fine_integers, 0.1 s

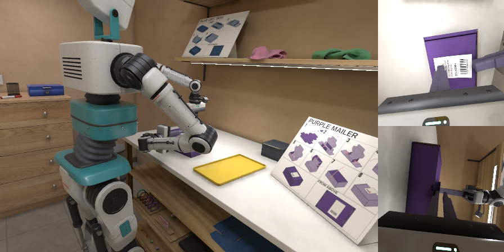R 427 -53 102, 98 17 -6, 7 0 100, 13. L 534 -50 93, 0 0 -100, -100 1 0, 0. Base. Camera -373 -859 459, 71 66 -26, 69 -72 5
42698,-5311,10246,11751,13832,13122,1324,53384,-4957,9270,-22034,22363,-37,0,0,0,0

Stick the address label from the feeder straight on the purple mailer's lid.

41001,-5452,10149,11768,13846,13102,1324,53388,-4957,8870,-22055,22371,-7,0,-1,-3,-3
